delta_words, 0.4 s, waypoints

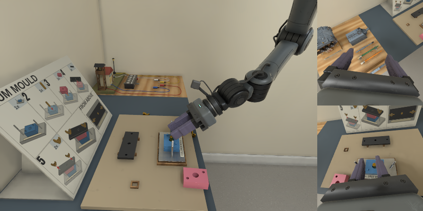R 56 341 503, -81 58 -11, -14 -1 99, 33. L 35 184 -83, -56 74 37, 66 14 74, 94. Base. Camera 432, 1 45 89, 100 -2 0

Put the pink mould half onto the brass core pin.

R right 17 up 38 near 53 tipaway 3 ccw 30 tipright 5 open 33 L right 0 B500500500
